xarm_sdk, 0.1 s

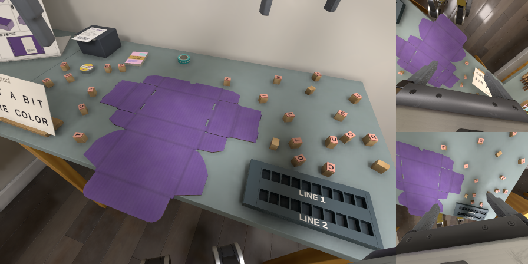R 449 -236 279, 0 0 -100, 0 -100 0, 110. L 357 190 291, 0 0 -100, 0 100 0, 110. Base. Head -9 50. Camera 116 -12 378, 63 -9 -77, -15 -99 0
right.set_servo_cartesian([448.7, -235.9, 278.9, -179.9, 0.0, 0.0])
right.set_gripper_position(850)
left.set_servo_cartesian([356.8, 189.6, 291.3, 180.0, -0.1, -180.0])
left.set_gripper_position(850)
base.move(0.0, 0.0, 0.0)
head.move(-8.6, 50.4)

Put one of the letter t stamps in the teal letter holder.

right.set_servo_cartesian([449.0, -234.9, 278.8, -180.0, 0.0, 0.0])
left.set_servo_cartesian([356.1, 190.8, 292.2, 180.1, 0.0, -180.0])
base.move(6.0, 0.0, -2.0)
